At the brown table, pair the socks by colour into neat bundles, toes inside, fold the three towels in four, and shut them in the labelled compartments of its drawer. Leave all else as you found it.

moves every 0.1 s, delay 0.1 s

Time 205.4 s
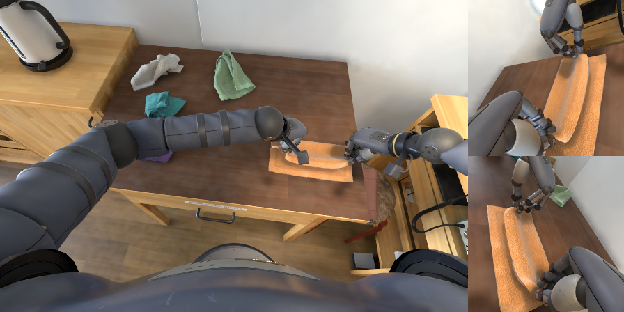C562 R586651325500600500441500581001t516537626i520553626m502552626r488547622l473549609e636564247 L540651333500600500420500440000t513464625i521450626m505449625r488453622l473451609e441597305 E500562

R498507494 L499507494
R500504496 L499505496
R500502498
hold
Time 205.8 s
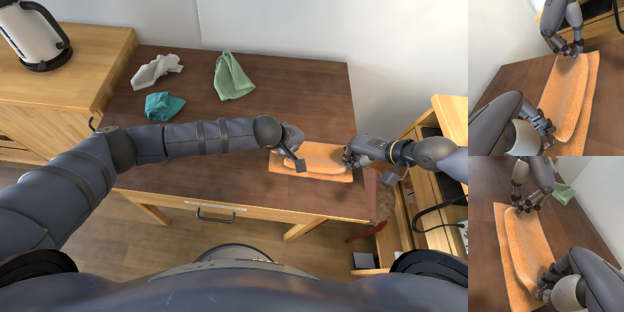C562 R585654323500600500441500581001t516537626i520553626m502552626r488547622l473549609e636565246 L540654331500600500420500441000t513464625i521450626m505449625r488453622l473451609e440599304 E500562

hold
hold
R500501500 L500501500
R500503499 L500503499
R500505499 L500505498
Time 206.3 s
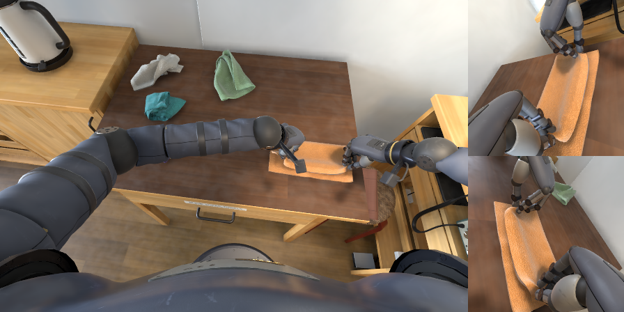C562 R585654323500600500441500581001t516537626i520553626m502552626r488547622l473549609e636565246 L540654331500600500420500441000t513464625i521450626m505449625r488453622l473451609e440599304 E500562

R500506499 L500506498
R499506498 L500506499
R499505498 L499505499
R500504499 L499503499
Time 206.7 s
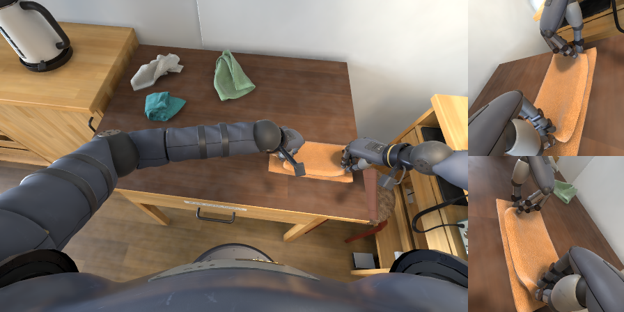C562 R585657322500600500441500581001t516537626i520553626m502552626r488547622l473549609e636566246 L540657330500600500420500441000t513464625i521450626m505449625r488453622l473451609e441600302 E500562

L499502499
R500501500 L500502500
L500501500
hold
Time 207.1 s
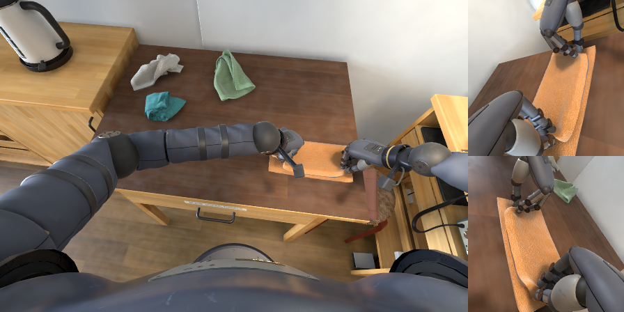C562 R585658322500600500441500581001t516537626i520553626m502552626r488547622l473549609e636567247 L540658330500600500420500441000t513464625i521450626m505449625r488453622l473451609e441601302 E500562

hold
R500500499t504538481i499478490 L499500499t506464483i498520491
Rt502528487i500486494m502495496r499505500l499505500 Lt505474489i499512495m499503497r499495500l499496501
R501499498t500507496i501502499m501506499r500512500l498510501 L498499499t503493496i500496499m499493499r500490500l498487501
R501499498t499492499i500511500m501511500r499516501l499517500 L498499499t502508500i500486501m499489500r499479502l498483500
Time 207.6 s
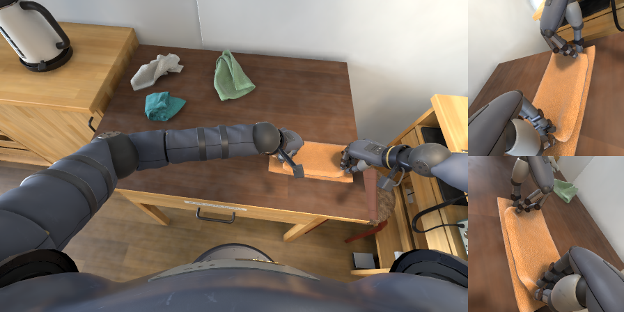C562 R585658322500600500441500581001t517537625i522554626m503553626r487549622l472552609e636567246 L539658330500600500420500441000t513463625i522450626m504448625r487451622l472448610e440601302 E500562

R501499498t498489499i499514500m501513500r501510500l500514500 L498499499t502511500i499485500m500486501r500485501l500487499
R501500498t499487500i499511498m501510500r500508499l501508499 Lt502512501i499486499r500492499
R501500498t500494500i500504499m501504500r500505499l501504500 L499500499t500505500i499494499m500496500r501498499l501496500
Rt500499500r500504500 L499500498t500501500i500499500l501498500
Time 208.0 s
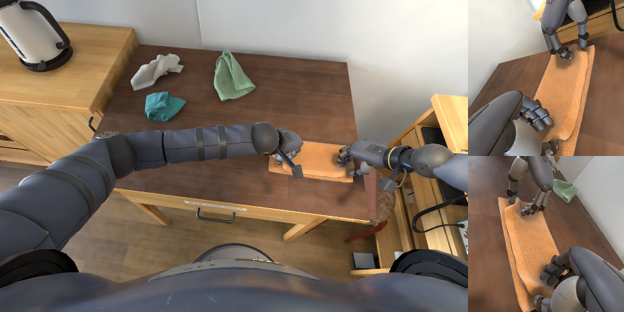C562 R586658321500600500441500581026t515527624i521568625m504567625r487564621l472567609e636566246 L539658329500600500420500441025t516473624i521433625m504433625r487434622l472433609e440601302 E500562

R501499499i500499500 L498499498r500499500
R501499498i500499500 L498499499t500499500
Li500501500
hold
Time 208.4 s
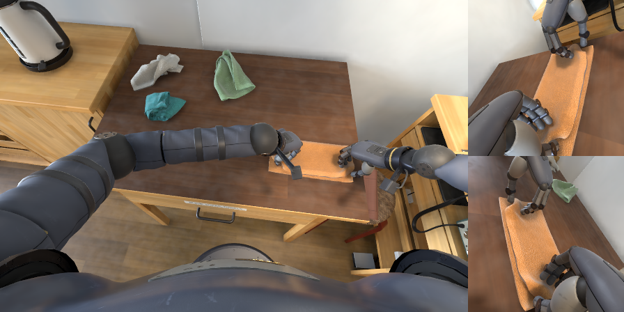C562 R586657320500600500441500581025t515527624i521567625m504567625r487566622l472569610e636565246 L538657329500600500420500441025t515473624i521433626m504433625r487433622l472431609e439601302 E500562

hold
R500498500 L500498500
R500497500 L499496500
R500495500 L499493500
R499494500 L500492500
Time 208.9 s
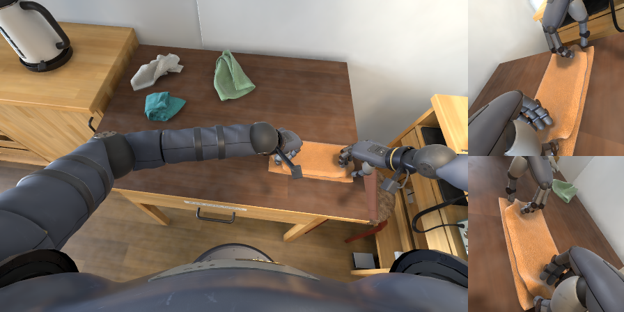C562 R586657320500600500441500581025t515527624i521567625m504567625r488566622l472569610e636564245 L538656329500600500420500441024t515473624i521434626m504433625r487433622l472431609e439601302 E500562

R499495502 L502492501
R498496503 L503492502
R496498505 L505494504
R495499506 L506496504
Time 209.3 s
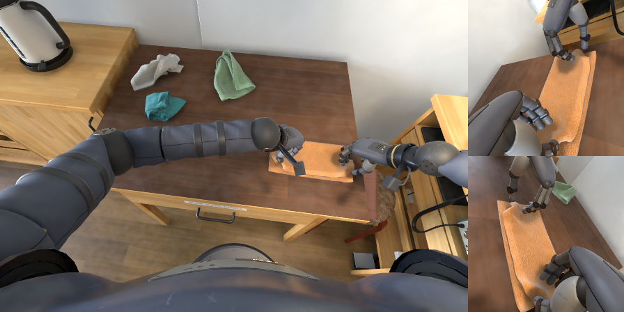C562 R586655321500600500441500581025t515527624i521567625m504567625r488566622l472569610e636564245 L539653329500600500420500441024t515473624i521434626m504433625r487433622l472431609e439599303 E500562

R496499506 L506498504
R497499505 L506499504
R497500504 L504500503
R497500503 L502499502e503496503
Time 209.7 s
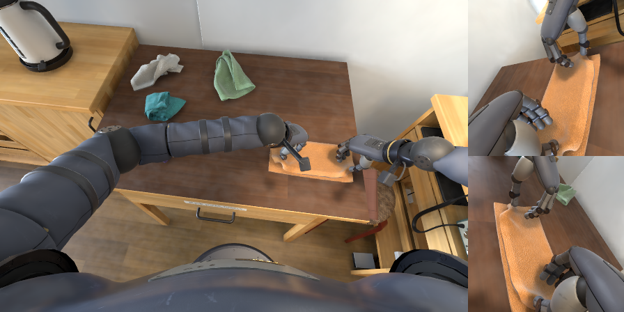C562 R584654324500600500441500581025t515527624i521567625m504567625r488566622l472569610e636566247 L542652331500600500420500441024t515473624i521434626m504433625r487433622l472431609e442598304 E500562

L501499501
hold
hold
hold
R501500498501500501500t500495500i500505500m500505500r500505500l500505500 L498501499t500504500i500496500m500496500r500496500l500496500
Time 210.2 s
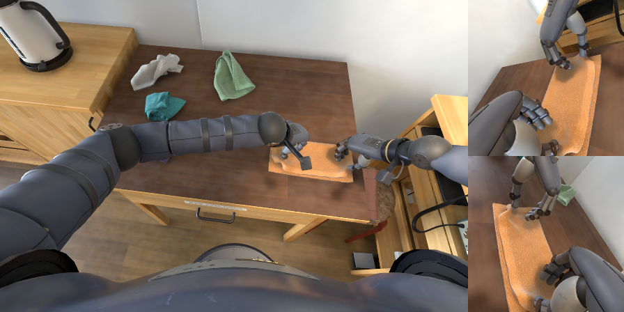C562 R583654324500600500441500581025t515527624i521567625m504567625r488566622l472569610e635567247 L542652332500600500420500441024t515473624i521434626m504433625r487433622l472431609e443597305 E500562

R502500496 L495502498501500499500
R503501494502500501500r500504500 L493503496502500498500
R503501493503500502500t500499500i500501500 L492504495502500497500
R503502493503500502500 L492506495502500498500
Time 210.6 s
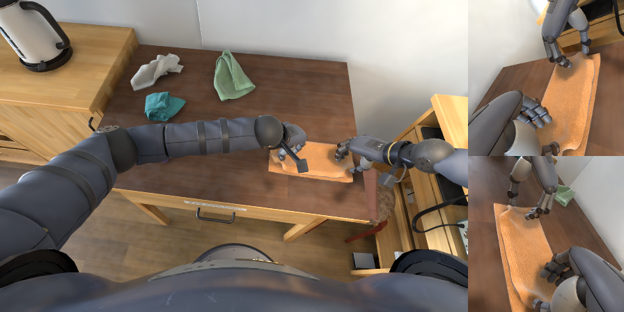C562 R584655323499600502441498581034t515522624i521571625m504571625r487571622l472573610e636565246 L540653331502600502420502441031t515476624i521430626m504430625r487429622l472428609e440599304 E500562

R502504494502500502500 L493507496501500498500
R501506497 L496509498
R501508499 L499510500
R500509500 L500510500
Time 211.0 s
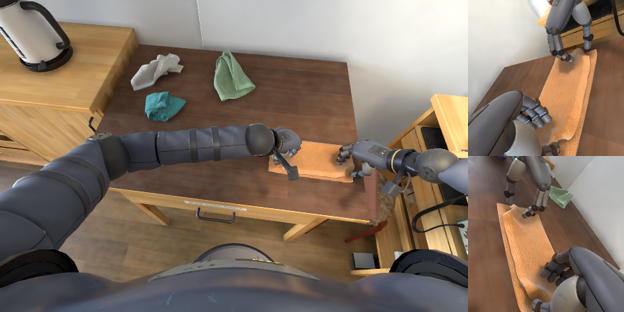C562 R585656321496600505441494581034t515522624i521572625m504572625r487572622l472574610e636564245 L538656329505600503420506441032t515477624i521430626m504430625r487429622l472427609e436601301 E500562

R500508500 L500508500
R500506500 L499506500
R500503500 L500504500
R500501500 L500503500
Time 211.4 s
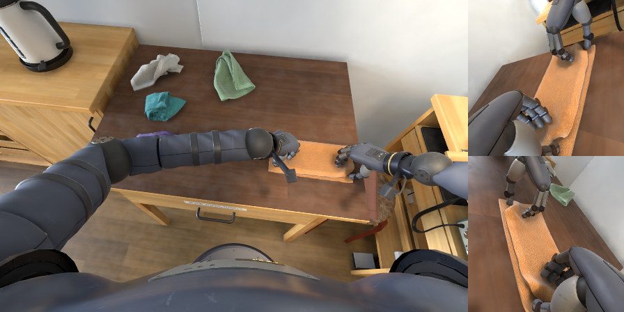C562 R585660321496600505441494581034t515522624i521572625m504572625r487572622l472574610e636566245 L538659329505600503420506441032t515477624i521430626m504429625r487429622l472427609e437603300 E500562

R500501500
hold
hold
R499500501t500504500i500497500m500496500r500496500l500497500 L501500501t500496500i500505499m500504500r500505500l500504500
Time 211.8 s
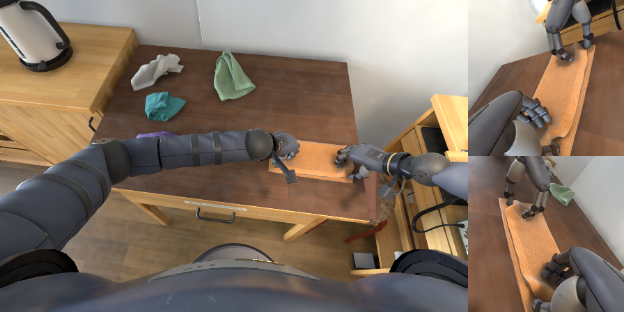C562 R585660321496600505441494581034t515522624i521571625m504571625r487572622l472574610e636566245 L538660329505600503420506441032t515477624i521430626m504430625r487429622l472427609e437603300 E500562

R498500502t500505500i500496500m500495500r500495500l500496500 L502500502t500495500i500506500r500506500l500505500
R498500503i500496500m500495500r500495500l500496500 L503500502m500504500r500506500l500505500
R498500503t500504500i500496500m500495500r500495500l500495500 L503500502t500496500i500505500m500504500r500506500l500505500
R498500503t500503500i500496500m500495500r500495500l500495500 L502499502t500497500i500506500m500504500r500506500l500505500
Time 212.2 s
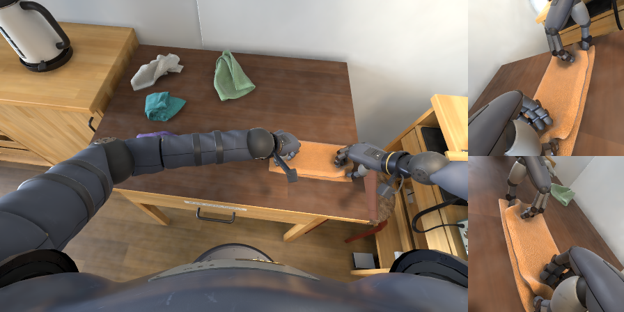C562 R584660322496600505441494581025t515527624i521567625m504566625r487566622l472569610e635567246 L539660330505600503420506441022t515472624i521435626m504434625r487436622l472433609e438603300 E500562

R498500503t500503500i500496500m500495500r500495500l500494500 L502500502t500497500i500505500m500504500r500506500l500505500
R498500503t500504500i500496500m500495500r500495500l500494500 L503500502t500496500i500506500m500504500r500506500l500505500
R498500502i500496500m500495500r500495500l500494500 L503500502i500506499m500504500r500506500l500505500
R498500502t500504500i500496500m500495500r500495500l500494500 L502500502t500496500i500506499m500504500r500506500l500505500
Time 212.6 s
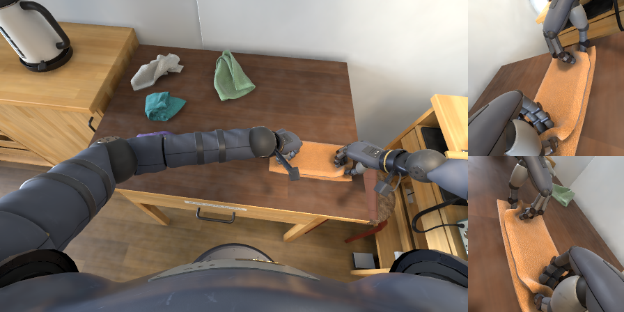C562 R584660323496600505441494581015t515531624i521562625m504560625r487560622l472562610e635568246 L540660331505600503420506441012t515468624i521442626m504440625r487443622l472439609e439603300 E500562

R498500503t500504500i500496500m500495500r500495500l500494499 L502500502t499496500i500506500m500504501r500506500l500505500
R498500503t500504500i500496500m500494499r500495500l500494499 L503500502t499496500m500504500r500506499l500505500
R498500502t500504500i500496500m500494499r500494500l500494500 L503500502t500495500i500506499m500505500r500505499l501505500
Rt500505500i500496500m500495500r500494500l501495500 Lt500493499i500507498m500505500l501506500
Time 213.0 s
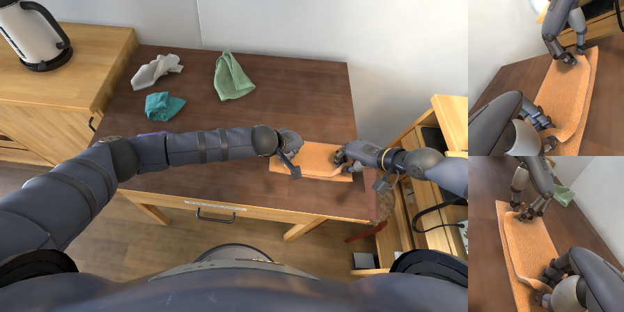C562 R583660324496600505441494581006t515535624i521557625m504554625r487553622l472554609e635569247 L541660332505600503420506441005t515466625i521447626m504445625r487451622l472446609e441602301 E500562

R499500501t500506500i500495500m500495500r500494500l501496500 Lt500497499m500505500
Rt500507499i500495500m500494499 Li499502499m500506499
Rt500503499i500493499m500494499 Lt500494499i499503499m500502499
Ri500492498m500497498 Lt501481495i498509497m501504498
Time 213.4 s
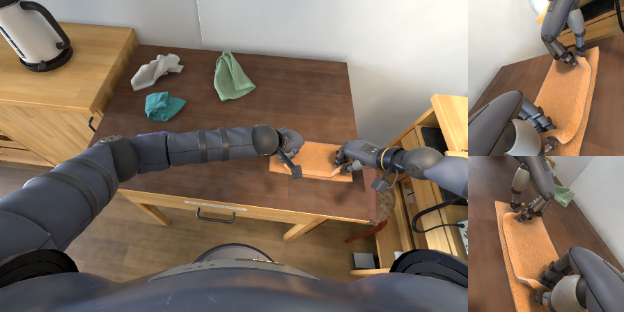C562 R582660324496600505441494581004t515534626i521554626m504552627r487547622l473549609e635570247 L542660332505600503420506441004t515467625i521448626m504449626r487453621l473451609e441602301 E500562

Rt502519495i499491497m500494497 Lt503469488i498516494m501506496
Rt503533488i498487494m501491495 Lt504462481i498521490m501510494
Rt505541481i498482491m501488494 Lt505462481i499521490
Ri498480490m501487493
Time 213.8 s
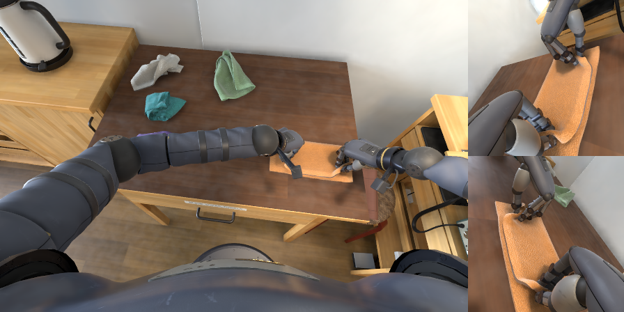C562 R582660324496600505441494581002t514535626i521552626m504552627r487547622l473549609e635570247 L541660332505600503420506441001t515464625i520448626m504449625r487453621l473451609e441602301 E500562

Rt505539481 Lm501510495
hold
Rt505539481
R500500500
Re501498502 Le499500503
Re502500501 L500499500e498503504
Re502503498 Le498506504
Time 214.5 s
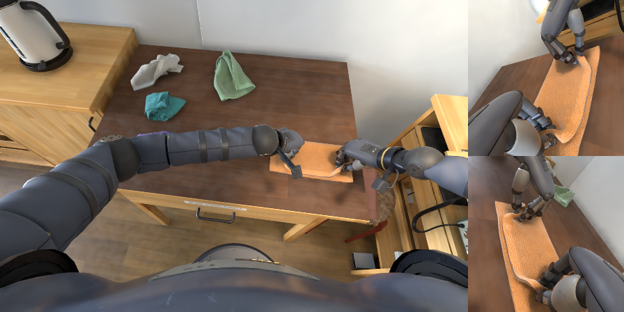C562 R582659324496600505441494581002t515536626i521552626m505553627r487547622l473549609e635569248 L541660332505600503420506441000t515464625i521448626m503449625r487453621l473451609e441602301 E500562

R500499500e502504497 Le498507504
Re502505497 Le498509504
Re502506497 Le498511505
Re503507496 Le498511506
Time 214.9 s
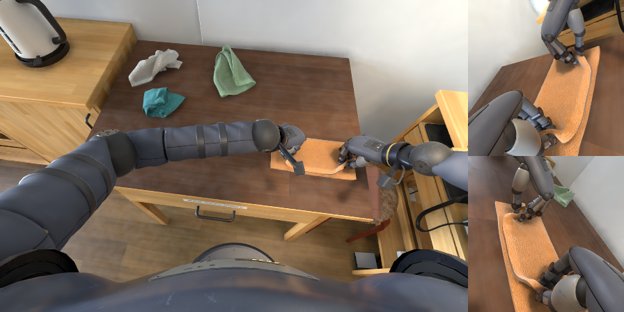C562 R583654324496600505441494581002t515536626i521552626m505553627r487547622l473549609e636565247 L541654332505600503420506441000t515464625i521448626m503449625r487453621l473451609e440600303 E500562

Re502508496 Le498512506
Re502508496 Le498512506
Re502509495 Le499512506
Re502509495 Le499512505
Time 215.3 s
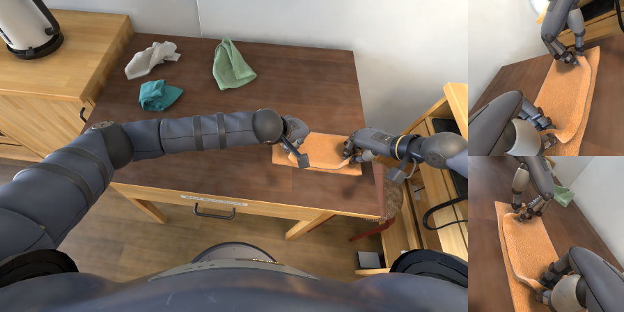C562 R582645324496600505441494581002t515536626i521552626m505553627r487547622l473549609e637560245 L541645332505600503420506441000t515464625i521448626m503449625r487453621l473451609e439596305 E500562

Re501508496 L500500500e499511505
R500501500e501508497 Le499509505
Re501507497 Le500508504
Re501506497 Le500507503
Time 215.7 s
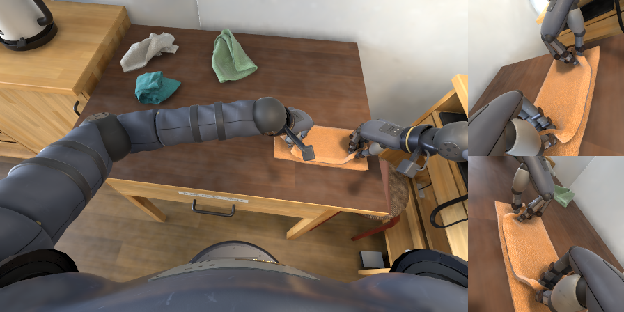C562 R582637324496600505441494581002t515536626i521552626m505553627r487547622l473549609e638555243 L541637332505600503420506441000t515464625i521448626m503449625r487453621l473451609e439593308 E500562

L500501500
Re500504499 Le500504501
hold
hold
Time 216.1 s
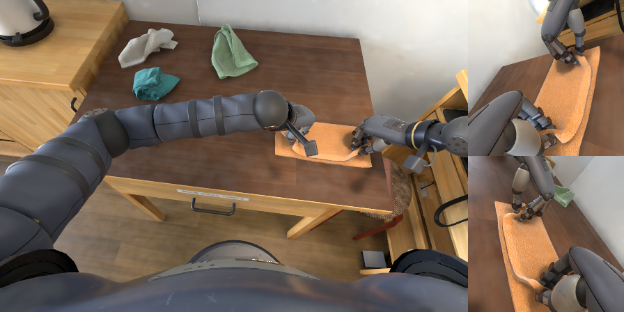C562 R583633324496600505441494581002t515536626i521552626m505553627r487547622l473549609e638553242 L541633332505600503420506441000t515464625i521448626m503449625r487453621l473451609e439591309 E500562

hold
hold
L500499500499500503500
L501496501496501506500
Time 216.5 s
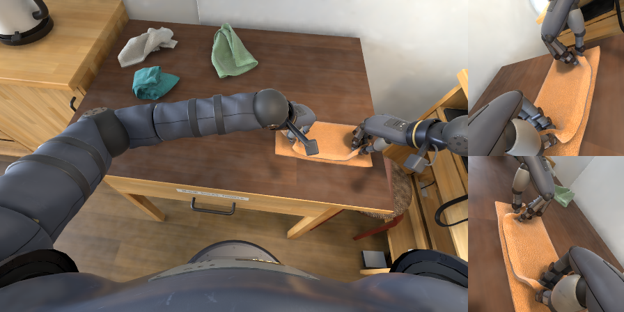C562 R583632324496600505441494581002t515536626i521552626m505553627r487547622l473549609e638553242 L541632332504600503420505441000t515464625i521448626m503449625r487453621l473451609e439591309 E500562

R500501500 L502493501493501509500
L502491501492500512500
L502492502491500513500
L503493502490499513500e526475509
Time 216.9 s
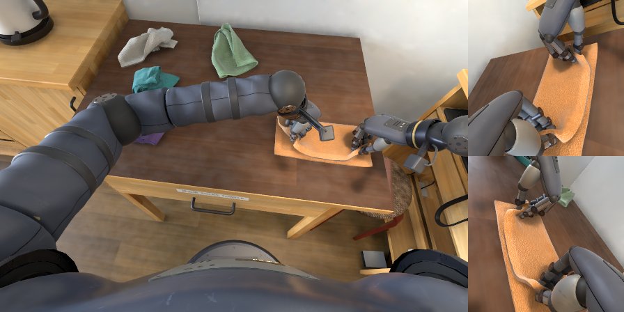C562 R582632324496600505441494581002t515536626i521552626m505553627r487547622l473549609e638553242 L542629332489599493420487441000t515464625i521448626m503449625r487453621l473451609e446585312 E500562

L503494502490498513500e526471509
L502495502490498513500e526472506
L502496502490497512500e527475503
L502496502490495512500e528483498
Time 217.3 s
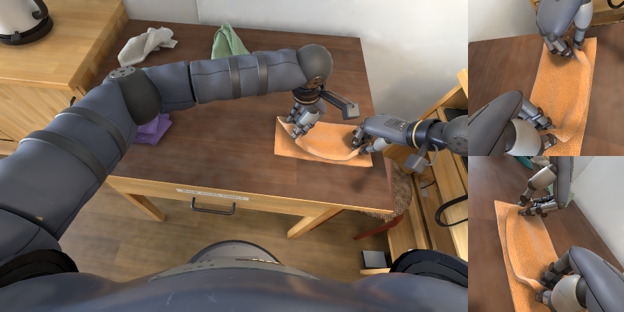C562 R582632324496600505441494581002t515536626i521552626m505553627r487547622l473549609e638553242 L542626332470593477427462443000t515464625i521448626m503449625r487453621l473451609e457574315 E500562

L502497503490494511500e529489495
L502498503491494511500
L501499502492495510500
L501499501493495508500
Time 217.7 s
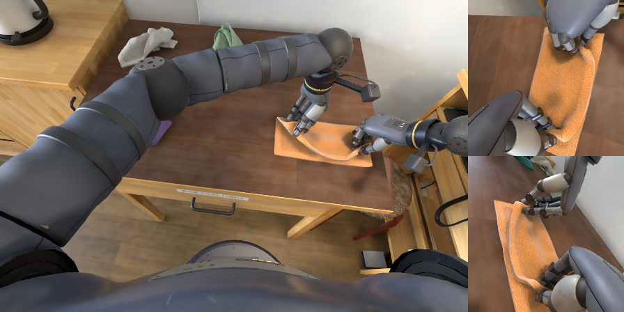C562 R582632324496600505441494581002t515536626i521552626m505553627r487547622l473549609e638553242 L542625333458582460440442445000t515464625i521448626m503449625r487453621l473451609e470568313 E500562

L501500501496497505500
L500500501
hold
L499500500
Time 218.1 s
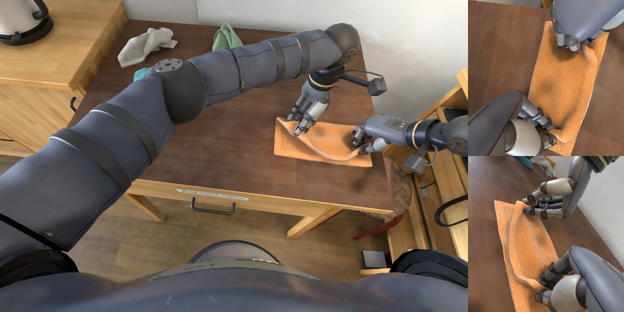C562 R582632324496600505441494581002t515536626i521552626m505553627r487547622l473549609e638553242 L543625333455577455446436446000t515464625i521448626m503449625r487453621l473451609e477566311 E500562

hold
hold
Lt504467485i498518492m501507496r500498501l499498500
Lt502484494i499502499m501497499r500492501l498492501
L499500500t500504499i500489500m501489500r499480502l497482501
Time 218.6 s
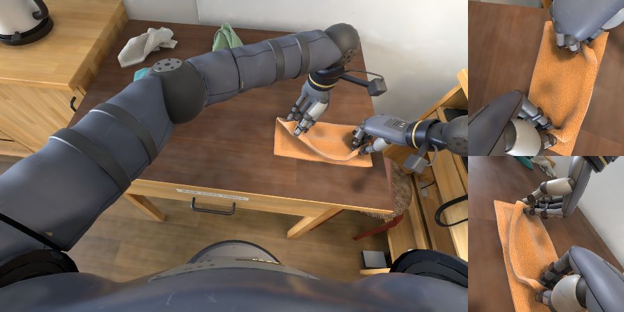C562 R582632324496600505441494581002t515536626i521552626m505553627r487547622l473549609e638553242 L543625333455577455445436446000t515464625i521448626m503449625r487452622l472450609e477567311 E500562

Lt500512499i500484499m501484500r500481500l500484500
Lt500516500i500487498m500485500r501487499
Lt500511500i500491499m500491500l501493499
Lt500503500i500497500m500497500l501495499
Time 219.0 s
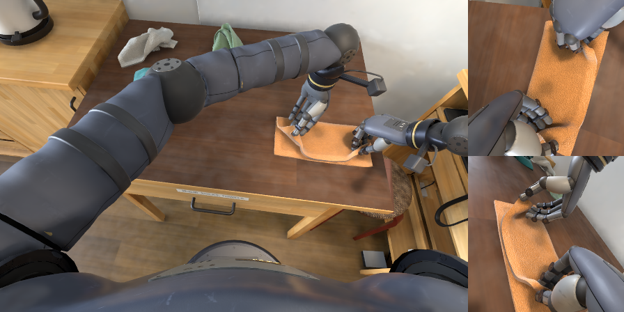C562 R582632324496600505441494581002t515536626i521552626m505553627r487547622l473549609e638553242 L542625333455577455446436446028t515475624i521432625m504431625r488432622l472432610e477567311 E500562

Lr500499500
L500500499m500501500l501499500
hold
L499501500
